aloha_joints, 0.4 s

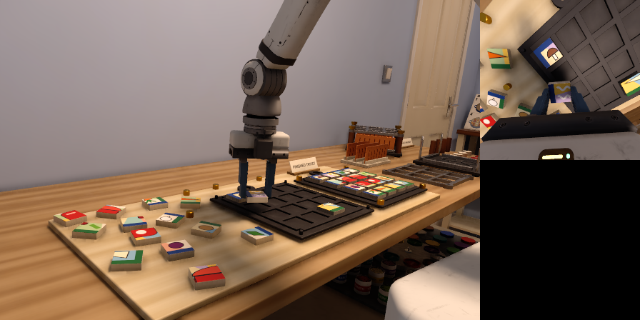R joints -4 35 111 0 34 29, 559 38 67, 1 0 -100, -42 -91 0, 41. Torso joints 537. Base. Camera -15 506 292, 79 -58 -21, -58 -81 6
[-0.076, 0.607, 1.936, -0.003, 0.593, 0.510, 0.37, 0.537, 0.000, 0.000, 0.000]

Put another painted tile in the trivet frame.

[0.020, 0.699, 1.748, 0.008, 0.689, 1.095, 0.29, 0.537, 0.000, 0.000, 0.000]
